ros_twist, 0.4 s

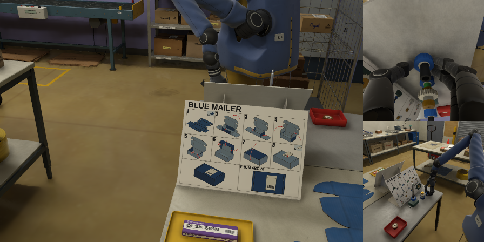R 345 -634 786, 26 18 -95, -42 90 6, 43, tips 0 -34 177, 15 33 178, -15 31 178. Base. Camera 1492 -1711 1529, -72 52 -47, 57 82 2

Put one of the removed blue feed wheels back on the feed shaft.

twist: {linear: {x: 0.000, y: 0.000, z: 0.011}, angular: {x: 0.00, y: 0.00, z: 0.00}}
gripper: {position: 0.026}
thumb: {thumb_x: 0.000, thumb_y: 0.023, thumb_z: -0.005}
index: {index_x: 0.000, index_y: -0.021, index_z: -0.003}
middle: {middle_x: 0.000, middle_y: -0.021, middle_z: -0.002}
cmd_vel: {linear: {x: 0.000, y: 0.000}, angular: {z: 0.000}}
